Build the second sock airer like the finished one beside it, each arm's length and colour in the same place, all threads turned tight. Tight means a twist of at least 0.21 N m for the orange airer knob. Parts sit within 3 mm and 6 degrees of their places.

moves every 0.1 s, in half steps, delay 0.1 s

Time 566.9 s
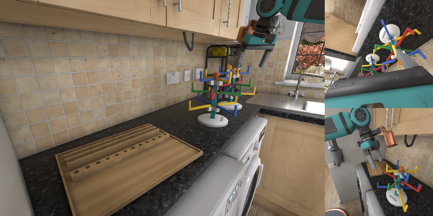C518 R592511427498593537400500495095

done
